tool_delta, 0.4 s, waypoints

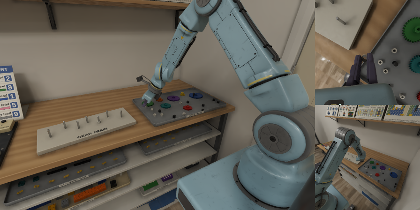R -55 365 737, -46 87 14, 29 0 96, 14. Camera 455, 1 45 89, 100 -1 0

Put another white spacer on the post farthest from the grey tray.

R595394554506500490486
